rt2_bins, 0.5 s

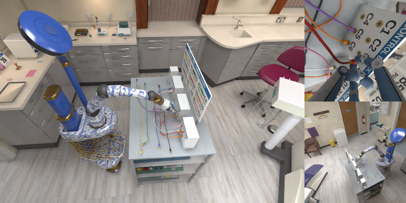R 730 -85 1036, 71 0 -70, 70 2 71, 17, tips 0 28 102, 12 0 146, -10 0 145. Base. Camera 496 -793 1968, 6 65 -75, 100 -7 2

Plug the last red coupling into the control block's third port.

0 140 133 111 127 127 132 250 128 128 127 128 128 128 128 128 128 128 128 128
